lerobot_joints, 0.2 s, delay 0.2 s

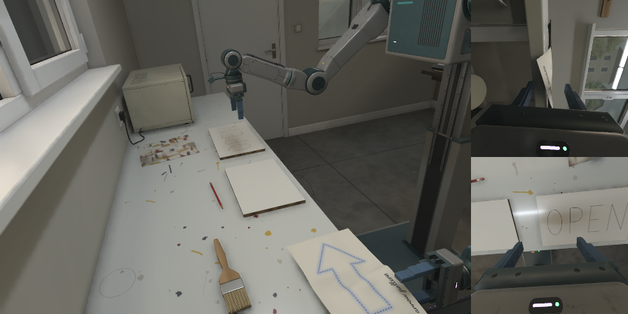R joints 48 0 68 0 -116 0, 726 -239 184, 0 0 -100, 0 -100 0, 110. L joints -5 33 67 6 27 111, 581 553 8, 100 0 0, 0 -10 99, 62. Torso joints 915. Camera 949 892 565, -15 -88 -45, -97 22 -11
{"right_j1.pos": 48.1, "right_j2.pos": 0.0, "right_j3.pos": 67.6, "right_j4.pos": -0.1, "right_j5.pos": -115.6, "right_j6.pos": 0.0, "right_grip.pos": 100, "left_j1.pos": -5.1, "left_j2.pos": 33.2, "left_j3.pos": 67.2, "left_j4.pos": 6.5, "left_j5.pos": 27.2, "left_j6.pos": 111.4, "left_grip.pos": 57, "t1.pos": 914.9}

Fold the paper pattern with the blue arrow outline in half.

{"right_j1.pos": 48.1, "right_j2.pos": 0.0, "right_j3.pos": 67.6, "right_j4.pos": 0.0, "right_j5.pos": -115.6, "right_j6.pos": 0.0, "right_grip.pos": 100, "left_j1.pos": -4.2, "left_j2.pos": 33.5, "left_j3.pos": 64.8, "left_j4.pos": 5.1, "left_j5.pos": 28.8, "left_j6.pos": 113.2, "left_grip.pos": 54, "t1.pos": 914.9}
